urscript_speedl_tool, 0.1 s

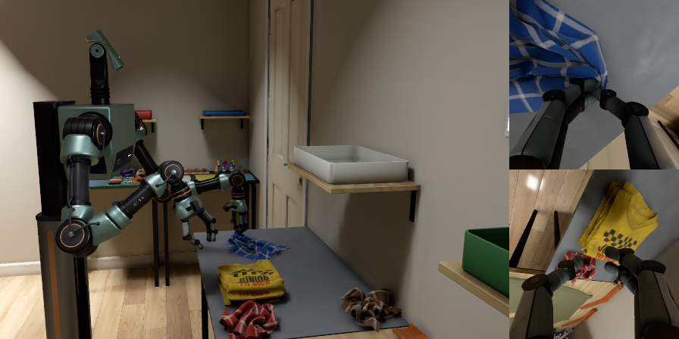R -149 462 1315, 42 91 1, 63 -30 72, 28, tips 0 -23 146, 12 22 147, -12 22 147. L -65 617 1883, 2 100 2, -66 0 75, 0, tips 0 6 146, 12 -4 148, -12 -2 147. Base. Camera 1413, 0 18 98, 100 -1 0

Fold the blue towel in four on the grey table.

speedl(in_tool([0.005, -0.003, -0.007, 0.00, 0.00, 0.00]), a=5) # right
rq_move(199) # right
set_thumb([0.000, 0.000, 0.000]) # right
set_index([0.000, 0.000, 0.000]) # right
set_middle([0.000, 0.000, 0.000]) # right
speedl(in_tool([0.002, 0.003, -0.002, 0.00, 0.00, 0.00]), a=5) # left
rq_move(255) # left
set_thumb([0.000, 0.000, 0.000]) # left
set_index([0.000, 0.000, 0.000]) # left
set_middle([0.000, 0.000, 0.000]) # left
set_base([-0.101, -0.007, 0.24])
